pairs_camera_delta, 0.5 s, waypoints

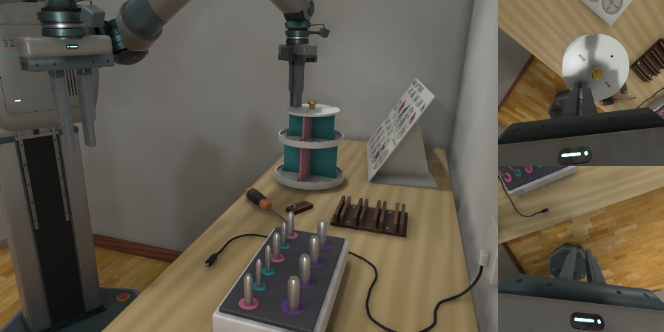R -281 -42 695, 0 95 32, -74 22 -64, 22. L 137 -187 1229, 1 95 32, 48 28 -83, 8. Base. Camera 456, -1 -95 -32

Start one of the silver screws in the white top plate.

R: position x=+0 y=+0 z=+0 rotation rx=+0.0 ry=+0.0 rz=+0.1 | L: position x=+0 y=+1 z=+0 rotation rx=-0.1 ry=+15.9 rz=+5.4 grip=-8 | base forward=+0 left=+0 turn_left=+0.0
